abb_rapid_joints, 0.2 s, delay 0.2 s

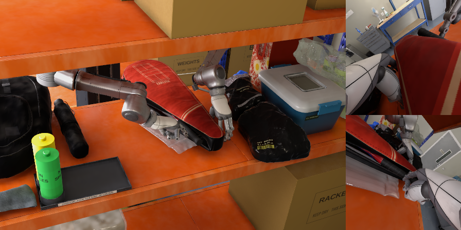R joints 65 70 -68 94 114 -37 -41, 713 -281 56, 18 14 -97, 43 88 21, 0, tips 27 85 102, 30 118 131, 6 43 71, -11 40 63. L joints 85 29 -91 83 56 -48 69, 756 -57 29, -2 -5 -100, -93 37 0, 99, tips 9 8 134, 25 -105 137, 7 -110 136, -11 -110 131. Torso joints 687. Base. Camera 1604 -1270 1064, -56 62 -55, 72 69 5
T_ROB_R: MoveAbsJ [65.4,69.8,-68.3,94.3,113.8,-36.8,-41.1], vmax, fine, tool0;
T_ROB_R: g_MoveTo 0.0;
T_ROB_R: Set_thumb [27.2,85.3,102.1];
T_ROB_R: Set_index [30.5,118.1,131.4];
T_ROB_R: Set_middle [5.6,43.4,70.8];
T_ROB_R: Set_ring [-10.5,40.4,63.0];
T_ROB_L: MoveAbsJ [85.2,28.8,-91.3,83.2,56.0,-48.5,68.7], vmax, fine, tool0;
T_ROB_L: g_MoveTo 99.2;
T_ROB_L: Set_thumb [9.1,7.8,133.7];
T_ROB_L: Set_index [24.7,-105.1,136.9];
T_ROB_L: Set_middle [6.5,-110.0,135.5];
T_ROB_L: Set_ring [-11.0,-110.3,131.4];
Set_torso [687.3];
Set_base [0.0,0.0,0.0];

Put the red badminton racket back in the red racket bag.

T_ROB_R: MoveAbsJ [65.5,69.4,-68.6,94.6,113.1,-36.4,-40.4], vmax, fine, tool0;
T_ROB_R: Set_thumb [27.5,85.6,103.1];
T_ROB_R: Set_index [31.5,120.5,130.4];
T_ROB_R: Set_middle [6.0,43.1,69.8];
T_ROB_R: Set_ring [-10.5,40.5,63.0];
T_ROB_L: MoveAbsJ [85.2,28.7,-91.3,83.2,55.8,-48.6,68.9], vmax, fine, tool0;
T_ROB_L: g_MoveTo 99.4;
T_ROB_L: Set_thumb [9.0,7.3,133.5];
T_ROB_L: Set_index [24.6,-109.7,135.3];
T_ROB_L: Set_middle [6.5,-109.7,135.4];
